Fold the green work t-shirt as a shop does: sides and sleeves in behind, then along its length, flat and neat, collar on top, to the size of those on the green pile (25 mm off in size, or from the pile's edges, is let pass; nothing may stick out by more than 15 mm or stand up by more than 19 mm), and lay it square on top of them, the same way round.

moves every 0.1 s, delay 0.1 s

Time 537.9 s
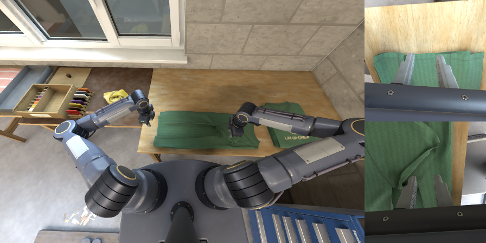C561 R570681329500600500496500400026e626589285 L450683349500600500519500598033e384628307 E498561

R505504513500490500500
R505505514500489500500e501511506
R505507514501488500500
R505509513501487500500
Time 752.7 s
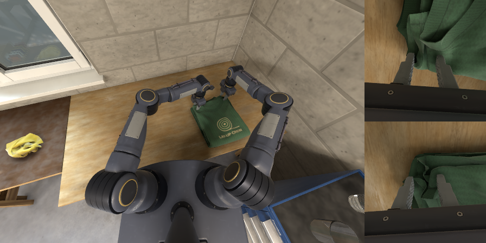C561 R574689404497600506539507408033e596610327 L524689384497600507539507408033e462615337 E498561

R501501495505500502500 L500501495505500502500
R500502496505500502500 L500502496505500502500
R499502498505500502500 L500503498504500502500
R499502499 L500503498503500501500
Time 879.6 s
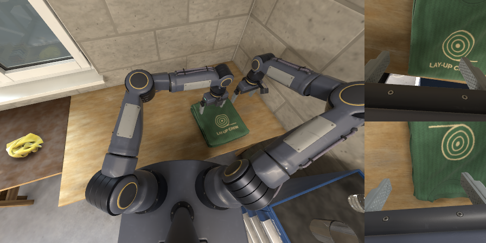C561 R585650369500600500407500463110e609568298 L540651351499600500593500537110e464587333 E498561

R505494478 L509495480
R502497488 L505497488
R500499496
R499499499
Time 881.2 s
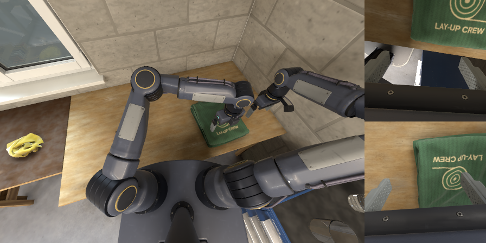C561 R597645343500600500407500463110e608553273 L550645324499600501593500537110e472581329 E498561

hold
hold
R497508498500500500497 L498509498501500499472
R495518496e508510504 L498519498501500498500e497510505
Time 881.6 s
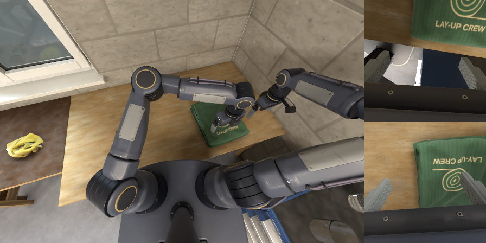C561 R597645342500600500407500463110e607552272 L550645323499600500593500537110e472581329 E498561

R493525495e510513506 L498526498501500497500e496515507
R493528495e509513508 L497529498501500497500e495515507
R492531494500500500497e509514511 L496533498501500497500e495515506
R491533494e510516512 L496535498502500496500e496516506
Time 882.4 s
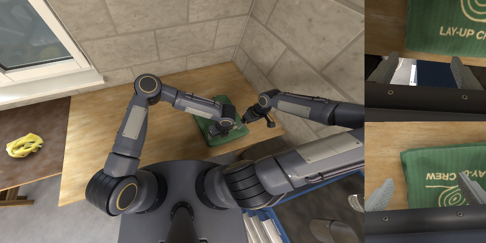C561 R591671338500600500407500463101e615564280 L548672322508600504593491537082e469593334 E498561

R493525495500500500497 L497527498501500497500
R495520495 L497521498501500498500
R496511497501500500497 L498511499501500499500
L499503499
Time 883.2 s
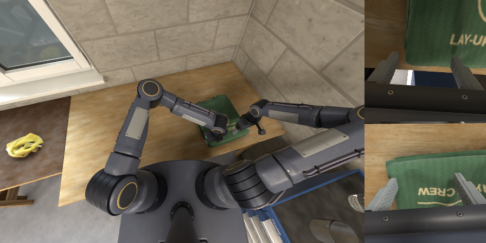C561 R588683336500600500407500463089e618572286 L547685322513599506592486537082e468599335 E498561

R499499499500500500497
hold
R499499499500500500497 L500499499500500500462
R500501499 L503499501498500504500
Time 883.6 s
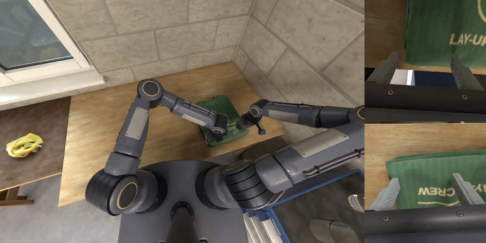C561 R588683336500600500407500463083e618572286 L547685322513599506592486537082e468599335 E498561

R500503499 L507499502497500507500
R500505499 L510501502497500508500
R499506498 L508503501497500508500
R499508498 L504506500498500505500
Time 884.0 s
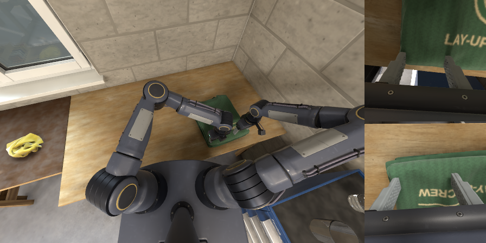C561 R589685336500600500407499463080e618573286 L550686323504600502593495537053e475601333 E498561

R499509499 L500509499
R499509499 L499510499
R498508499500500499497 L499508499
R499506499500500499496 L499506499
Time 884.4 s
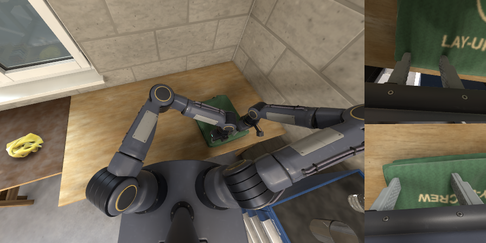C561 R589689336500600499407499463080e619576288 L551689323499600500593500537044e479603332 E498561

R499503499501500500508 L499504499e499507501
hold
R499500499500500500500
hold
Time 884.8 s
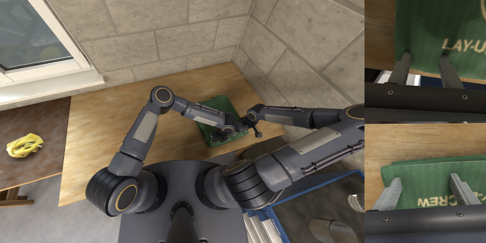C561 R589691336500600500407500463076e619577289 L551692323500600500593500537044e478606333 E498561

hold
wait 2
R501499500 L501500500
R503499501 L503500500
R503499501 L503499500
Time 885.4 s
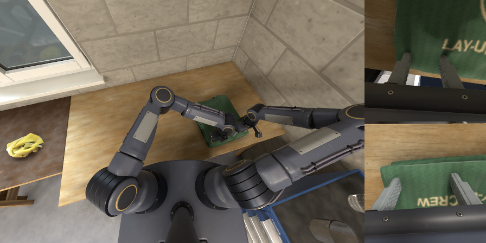C561 R589691336500600500407500463078e619577290 L551692323500600500593500537044e479606332 E498561

R503499501 L503499500
hold
hold
hold
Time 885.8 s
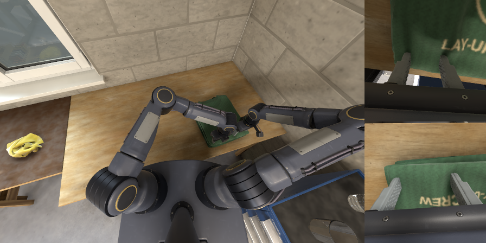C561 R590691336500600500407500463078e619577289 L553691323499600500593500537044e480606332 E498561

hold
R499500499499500503500e504507496
R499500499498500505500e506509494 L500500499
R501500500 L501500499
R502500501 L502499499
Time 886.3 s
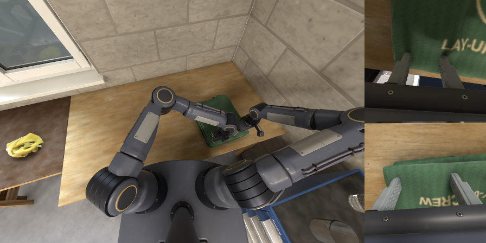C561 R590691336496600498407496463078e620579288 L553691323499600500593500537044e480606332 E498561

R502500501 L503499499
R502499501 L503500499
R501499500
L500499499
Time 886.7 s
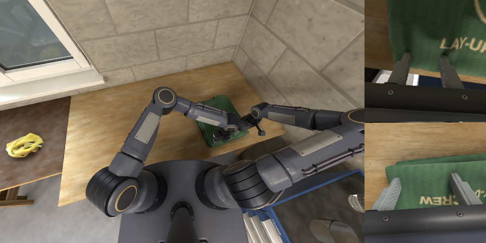C561 R591691337496600498407495463078e621579288 L554691323499600500593500537044e481606331 E498561

hold
hold
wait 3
R499498499 L499498499
R499495499 L499496499
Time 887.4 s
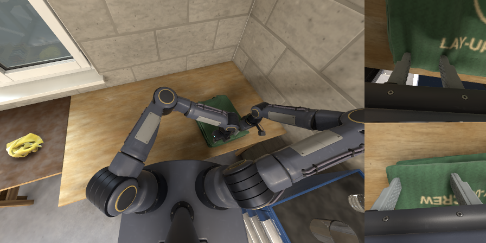C561 R591691337496600498407495463078e621579287 L555691323499600500593500537044e481606331 E498561

R499492499 L499492499
R500489500501500499500 L499489499
R501485500501500498500 L497486498
R503483501501500498500 L494484498
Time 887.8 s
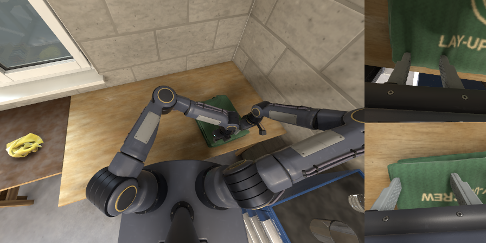C561 R592688337496600498407496463078e620577286 L554688323499600500593500537044e481604331 E498561

R508481504501500498500 L486483496
R514481507501500498500 L478483494e479488506
R517485509 L474486493e478490506
R518490510500500499500 L474490493e479491505
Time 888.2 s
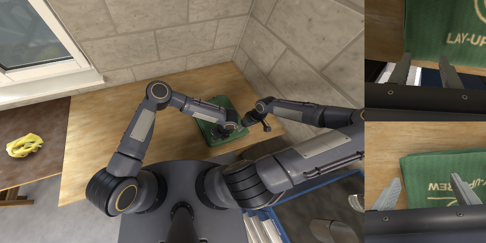C561 R595681339499600500407499463078e618571284 L549681322500600500593500537044e475599333 E498561

R511495506 L484495495
L494498497
hold
hold
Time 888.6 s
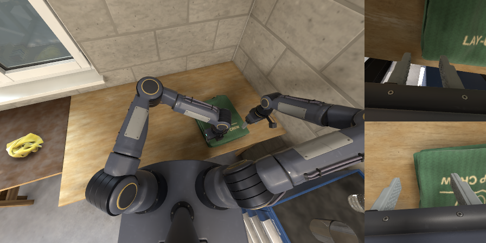C561 R601678342500600500407500463078e619571283 L542679320500600500593500537044e469596334 E498561

R498498498501495499497 L501498499501505501504
R498498497502490499500e502501495 L503497499501510502500
R498497496503487499500 L504497498501513503500
R497497495504486499497 L504497498501514504500
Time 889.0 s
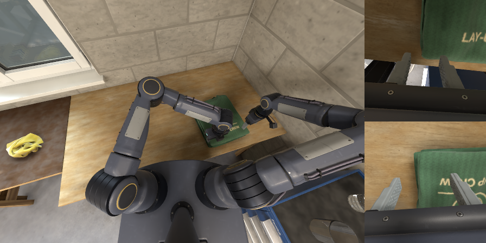C561 R600678342501600501410501456075e619571282 L543678320498600501595501530044e471596334 E498561

R497497495504486498500 L504497498502515504500
R497498494503485498497 L504497499502515503500
R497498495504484499500 L505498498502515503500e510503497
R497498495504484499497 L505498498502516504500
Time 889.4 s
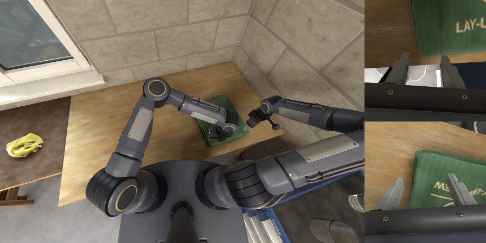C561 R599677340502600507422506438069e618569279 L545677319493600504599506508048e476595332 E498561

R497498495504484498500e503500490 L505498498501517504500
R497498495504483498497 L505499499501517504500
R497499494504483498500 L505499499502517504500
R498499495504483498497 L505499499502517504500
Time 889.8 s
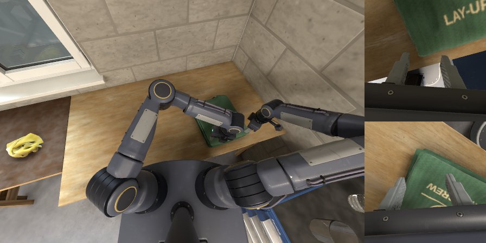C561 R598677338502599513441512420063e619568274 L548677319489599509598513483048e481595330 E498561

R498500496504482498500 L504500499502518504500
R497501495504482499497 L504501499502518504500e509503496
R497502496504482499500 L504502499502518504500
R497503496504482498497 L504503499502518504500
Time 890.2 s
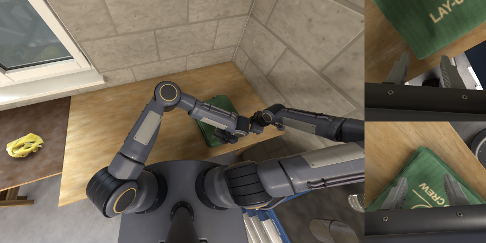C561 R598677337500598519464518408057e620568271 L550677319486598515589519458048e486595328 E498561

R497503496504483498500e505506490 L504504499502517504500
R498503496504483498497 L504504499502516503500
R498504496504484498500 L504504499502516503500
R497504496504484499497 L503505499501517504500
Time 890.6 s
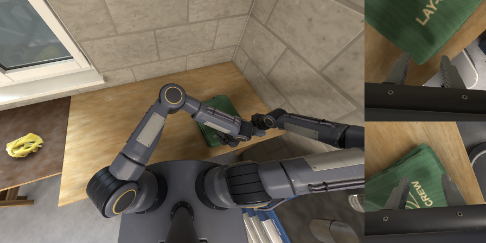C561 R597679335497597524487524404051e621570267 L552679319485597521575525439048e490596326 E498561

R498505496504484499500 L502506500501516504500
R498505497504485499500 L502505499502515503500e505505498
R498504498504486498500 L502505499502514503500
R498504498503486498500 L502505499501514503500
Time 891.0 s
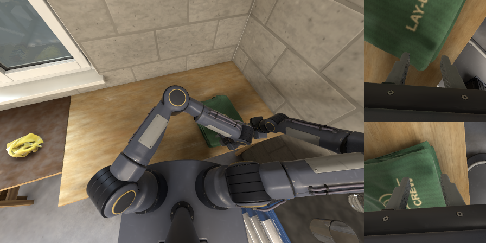C561 R596681334492596529512529405048e623572263 L553681319485595526557530423048e492597324 E498561

R499504498503487499500 L502504500501513503500
R499503498503489499500 L501504500501511503500
R499502498502493499500e504508494 L500502499501507501500
L499500499
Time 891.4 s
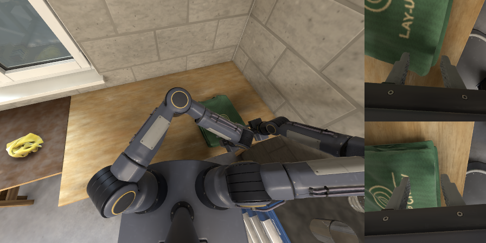C561 R596683334488594532533534412048e625575261 L555684319486594531537534413048e494597323 E498561

hold
hold
R499502499 L499502499
R499506499 L499506499
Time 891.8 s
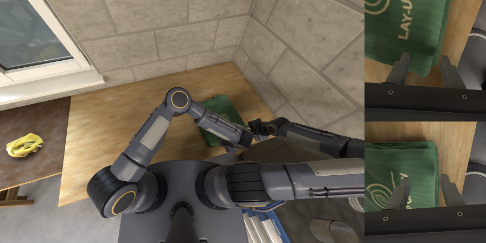C561 R596684334488594532535534413048e625577260 L555684319487594532535535413048e494597323 E498561

R498510499 L499510499
R498512499 L499512499
R499511499500500500500 L499512499
R500510500 L499510499
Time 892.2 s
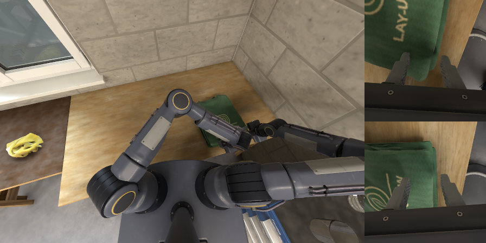C561 R596688333487594532535534413048e626580262 L555688319487594532535534413048e495600323 E498561

R500508499 L499508499e502508500
R499504499 L500505499e502508500
hold
R499500499 L499500499
